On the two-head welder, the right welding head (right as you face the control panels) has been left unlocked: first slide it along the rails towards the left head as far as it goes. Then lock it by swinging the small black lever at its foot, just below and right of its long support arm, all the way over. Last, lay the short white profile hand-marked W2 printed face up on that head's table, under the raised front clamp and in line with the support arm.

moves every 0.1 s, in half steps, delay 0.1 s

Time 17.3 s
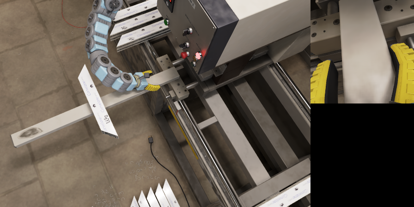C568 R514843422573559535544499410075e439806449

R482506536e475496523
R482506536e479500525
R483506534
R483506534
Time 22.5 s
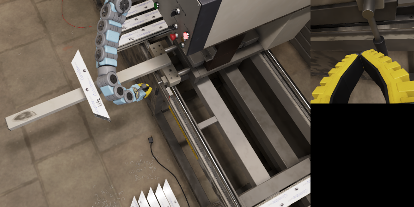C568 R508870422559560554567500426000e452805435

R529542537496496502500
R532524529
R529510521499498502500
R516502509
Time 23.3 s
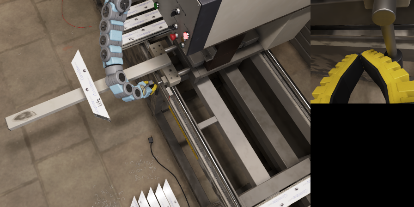C568 R516878430557561555569500428000e458811440

R519506458500514500500
R523504451500518500500
R525500448503520499500
R531486449504520498500
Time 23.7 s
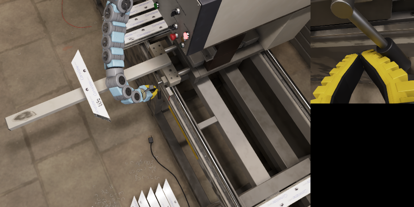C568 R518879422563561548561500421000e461811438

R533478450501520498500
R530474455501520498500e507486492
R528468459501520498500
R526462462501518498500
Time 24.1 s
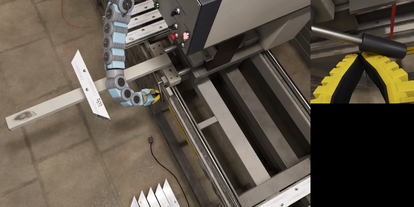C568 R523875413571559539548500412000e462809435

R520464472501514498500
R517466478501512498500
R515468481501510498500
R513474485501508498500
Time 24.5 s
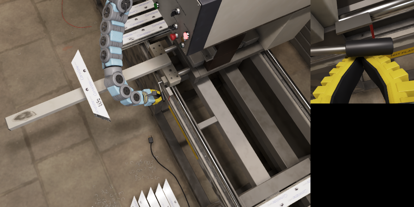C568 R525868408575558532539500408000e459808436

R513478489499508497500
R511480493499506497500
hold
hold
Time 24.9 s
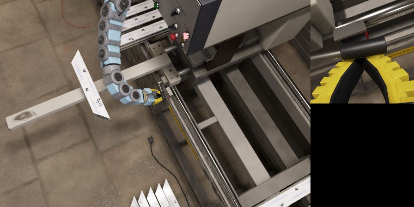C568 R526866407576558528534501406000e456808438

hold
R494490487
R472492480499500497510
R448484477498504499507
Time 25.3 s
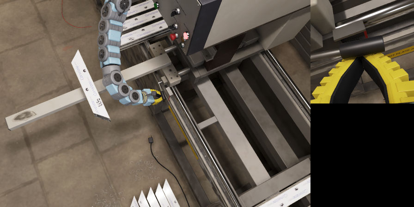C568 R525865406577557528534501406000e456807437

R431470484499506502513
R440442496500510500500
R455416502501512498511
R462406510501512498500
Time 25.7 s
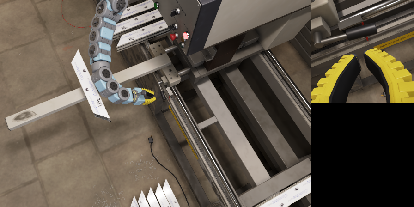C568 R512855403578558522528500404006e444804440

R463404509501512498526
R457406510502514497500
R451410509502516497510
R439418514502522497500e425446547
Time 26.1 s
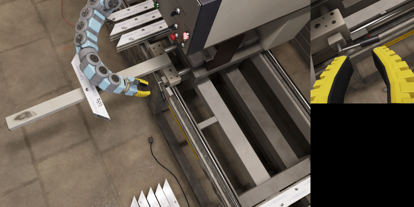C568 R503834405580559513517499401037e428795447

R430426513502528497510e421444561
R429446515504528498500e433460565
R433460512502528497500e445480568
R434468511502530497507e454494573
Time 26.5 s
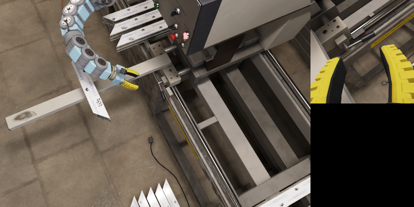C568 R489820409581559497496500400053e412783460

R429476512501530498500e459498576
R424480512501532498509e464500576
R422480511501534498500e470500582
R421478513501534498508e475500580
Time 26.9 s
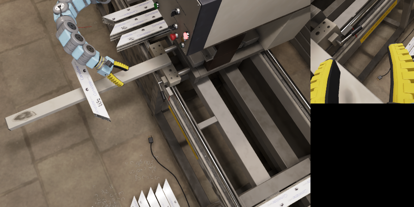C568 R473814411577560477472500404071e403780477

R421478513501532498500e480502576
R423480514501532498507e488510574
R420482514501534498500e495518573
R418486515503536499505e503524568
